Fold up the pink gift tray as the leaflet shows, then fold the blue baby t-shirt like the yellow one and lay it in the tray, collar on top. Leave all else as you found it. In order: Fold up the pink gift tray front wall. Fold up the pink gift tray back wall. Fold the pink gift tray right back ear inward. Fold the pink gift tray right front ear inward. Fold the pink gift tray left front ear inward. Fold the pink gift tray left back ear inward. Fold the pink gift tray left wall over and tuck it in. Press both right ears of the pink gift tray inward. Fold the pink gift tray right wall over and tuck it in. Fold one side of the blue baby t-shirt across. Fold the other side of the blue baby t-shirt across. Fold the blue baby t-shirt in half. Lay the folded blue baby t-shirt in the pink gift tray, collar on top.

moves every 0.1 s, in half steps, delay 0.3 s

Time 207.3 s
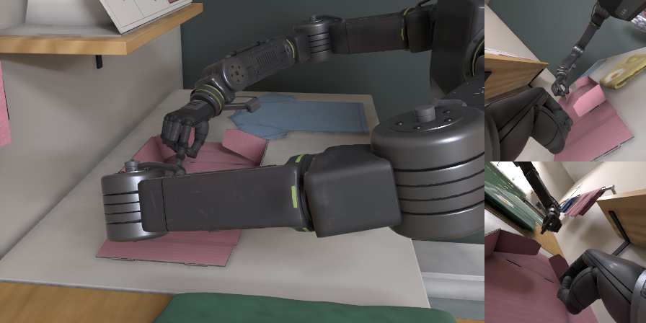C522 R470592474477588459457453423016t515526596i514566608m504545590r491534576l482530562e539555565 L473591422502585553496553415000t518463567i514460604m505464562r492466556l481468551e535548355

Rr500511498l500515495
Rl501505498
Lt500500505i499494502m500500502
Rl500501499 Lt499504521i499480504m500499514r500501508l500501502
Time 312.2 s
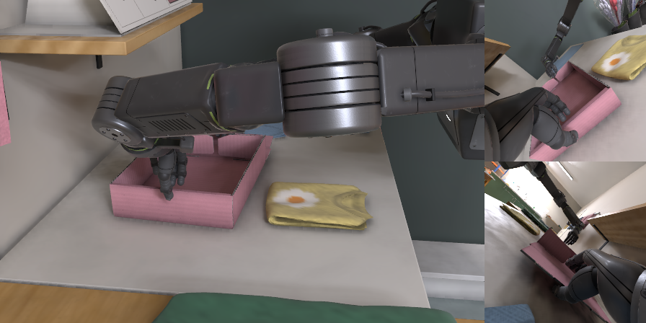C522 R491606540485584447477445419049t517527605i517589604m504590605r490590602l476588585e572565587 L469591449504598517477518404026t513481604i517440605m504444606r490440603l477438591e517535377

L519498532507496498500
L520500543507494498500m500499500
L521500551507494498500
L522502554507494498500
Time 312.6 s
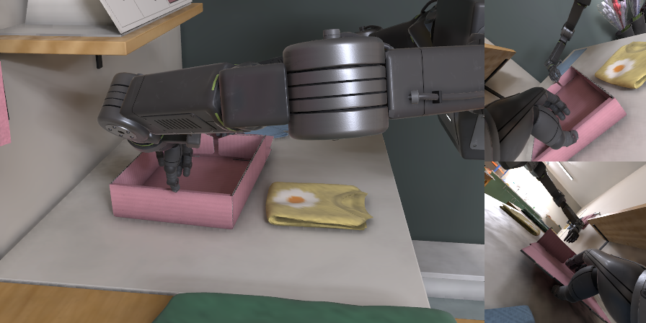C522 R491605540485584447477445419049t517527605i517589604m504590605r490590602l476588585e572565587 L472590453505597522479523405028t513481604i517440605m504441606r490440603l477438591e518536376

L520504553503496500500
L517510551497496500500
L515516547493496502500
L513522545490496503500
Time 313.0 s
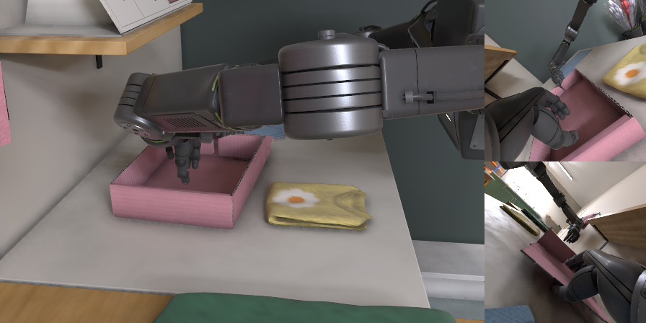C522 R491605540485584447477445419049t517527605i517589604m504590605r490590602l476588585e572565587 L474590461506597525482526405028t513481604i517440605m504440605r490440603l477438591e516536378

L514528544489496504500
L513532542488496503500
L513532540488496503500
L508530536488496503500
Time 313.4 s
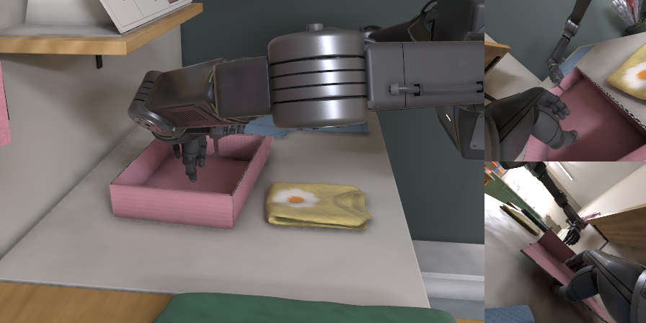C522 R491605540485584447477445419049t517527605i517589604m504590605r490590602l476588585e572565587 L477594470504598519484520403028t513481604i517440605m504440605r490440603l477438591e514535383

L507528533489498502500
L507528528489498502500
L508528526490498503500
L506526522490498503500
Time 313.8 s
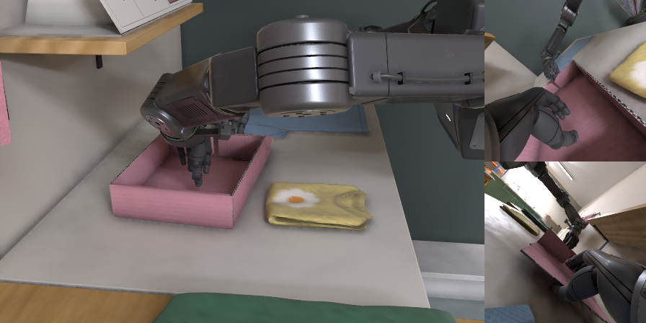C522 R491605540485584447477445419049t517527605i517589604m504590605r490590602l476588585e572565587 L478599475502599513485513402028t513481604i517440605m504440605r490440603l477438591e511534390

L505526516493498502500
L504526508
L503524502
L503520500
